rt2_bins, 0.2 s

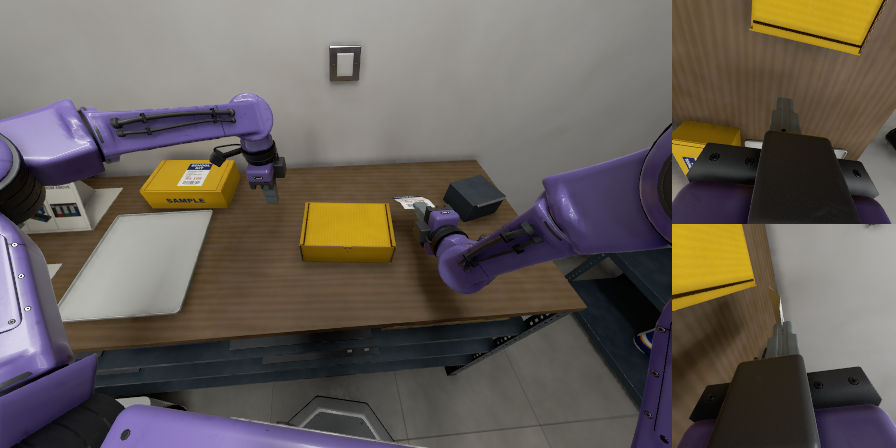R 570 -141 149, 93 22 -29, 28 7 96, 0. L 561 222 149, 4 1 -100, -99 -11 -4, 0. Base. Head 7 49. Camera 127 9 580, 65 8 -76, 12 -99 0

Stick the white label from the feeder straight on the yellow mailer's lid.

0 114 165 126 128 125 120 255 128 128 128 128 128 128 254 128 128 128 128 128
